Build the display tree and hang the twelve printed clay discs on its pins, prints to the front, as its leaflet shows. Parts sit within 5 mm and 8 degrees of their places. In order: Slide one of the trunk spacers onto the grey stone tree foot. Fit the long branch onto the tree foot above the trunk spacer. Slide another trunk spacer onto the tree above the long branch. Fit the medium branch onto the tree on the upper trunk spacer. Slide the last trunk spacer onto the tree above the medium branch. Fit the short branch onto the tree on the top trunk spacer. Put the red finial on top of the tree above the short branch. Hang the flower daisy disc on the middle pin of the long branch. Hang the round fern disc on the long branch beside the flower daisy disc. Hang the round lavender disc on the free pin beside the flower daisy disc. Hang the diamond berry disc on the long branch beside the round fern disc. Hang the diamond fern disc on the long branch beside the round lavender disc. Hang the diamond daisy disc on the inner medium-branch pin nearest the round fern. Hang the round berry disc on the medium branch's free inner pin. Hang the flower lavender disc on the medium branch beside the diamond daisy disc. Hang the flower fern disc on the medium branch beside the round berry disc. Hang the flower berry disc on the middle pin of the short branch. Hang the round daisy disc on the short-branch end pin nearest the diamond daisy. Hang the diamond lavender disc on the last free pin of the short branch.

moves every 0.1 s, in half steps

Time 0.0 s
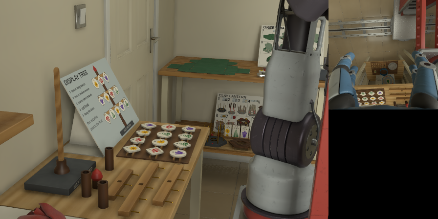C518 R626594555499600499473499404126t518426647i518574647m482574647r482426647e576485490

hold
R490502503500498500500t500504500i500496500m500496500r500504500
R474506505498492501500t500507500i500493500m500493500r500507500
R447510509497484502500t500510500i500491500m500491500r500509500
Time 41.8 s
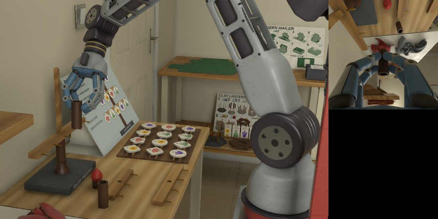C518 R445590531482583448595500468002t518489644i518507644m482519646r482481646e526499513

R474396529496494495500
R472400536496494495500
R470402544499494496500
R466408552502496493500
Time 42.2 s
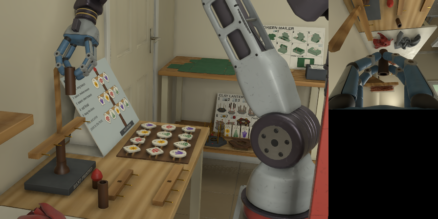C518 R439569538487583446596497472002t518489644i518507644m482519646r482481646e523502516

R461416561505496494500
R457428567506496495500
R454446572509498498500
R454468566510500503500
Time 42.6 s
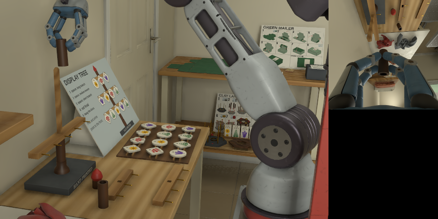C518 R431553551491586451597495474002t518489644i518507644m482519646r482481646e512513526

R462486553509502506500
R475498533505502506500
R487502517
R496502505501500502500
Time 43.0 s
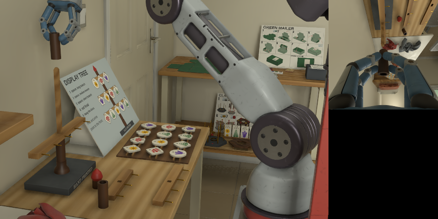C518 R426551559488588454596500473002t518489644i518507644m482519646r482481646e505522532

hold
hold
hold
hold
hold
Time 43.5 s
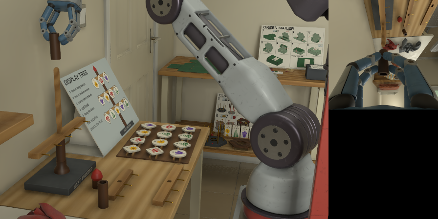C518 R426552559488588455596500473002t518489644i518507644m482519646r482481646e505522532

R501512502498500501500
R500524503
R500530503500500503500
R500530500500500503500
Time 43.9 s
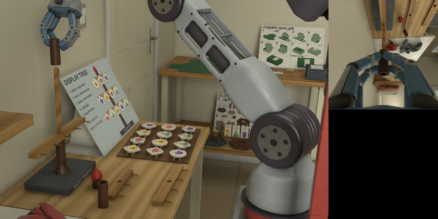C518 R426556559487588454596501473002t518489644i518507644m482519646r482481646e507521531

R503530500
R501534502
R498546501
R500558500
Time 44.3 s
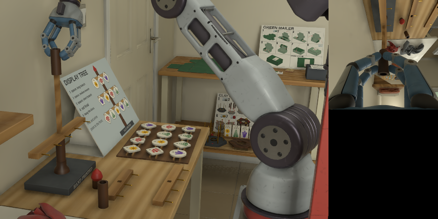C518 R426564559486588454596501473002t518489644i518507644m482519646r482481646e508518530

R500578500
R500592500
R498604501
R500604500
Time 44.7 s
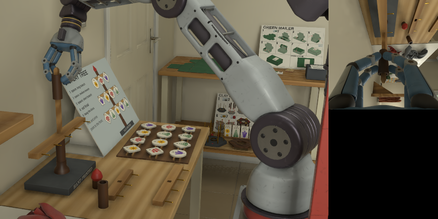C518 R426583559486588454596501473002t518489644i518507644m482519646r482481646e508518530

R500602500
R500600500
R500586500
R500566500
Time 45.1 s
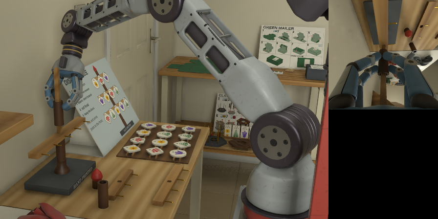C518 R426602559486588454596501473002t518489644i518507644m482519646r482481646e506521532

R500544500
R498532501
R500516500t500496501i500505502m500496499r500504499
Rt500488502i500515503m500504500r500496500
